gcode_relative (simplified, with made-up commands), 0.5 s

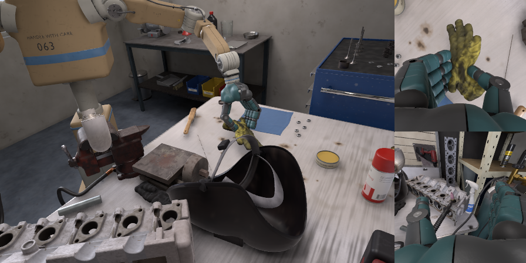R 627 -259 355, 87 48 -14, 49 -87 7, 156, tips 0 -96 181, 43 93 184, 14 93 184, -14 93 184, -43 93 184. L 352 695 107, 34 10 -93, 11 -99 -6, 38, tips 0 32 179, 43 -32 183, 14 -32 183, -14 -32 183, -43 -32 183. Camera 1256 400 673, -84 10 -53, 17 98 -9

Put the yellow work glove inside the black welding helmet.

T1 G91 G1 X0.2 Y-0.4 Z-0.2
T2 G91 G1 X40.3 Y-69.3 Z69.2 A-3.4 B-0.3 C8.1 S28.9
T2 M100 (thumb) 0.0 7.9 3.2
T2 M100 (index) 0.0 -1.6 1.1
T2 M100 (middle) 0.0 -1.6 1.1
T2 M100 (ring) 0.0 -1.6 1.1
T2 M100 (little) 0.0 -1.6 1.1
